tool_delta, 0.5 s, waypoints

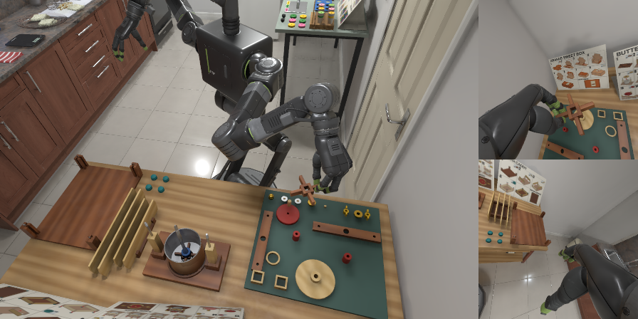R -471 605 1161, 0 100 0, -74 0 -67, 96, tips 15 -12 123, 21 106 124, 4 106 125, -13 107 122, -28 104 102. L 181 616 457, -11 99 -5, -38 0 93, 3, tips 15 -37 125, 24 -54 126, 7 -56 125, -10 -43 56, -22 -42 51. Base. Camera 1042, -3 74 67, 100 4 0

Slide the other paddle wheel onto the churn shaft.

R498501501500500500500 L672586584506499447498t504481493i497510496m499507497r500501500l501500501 B500500500
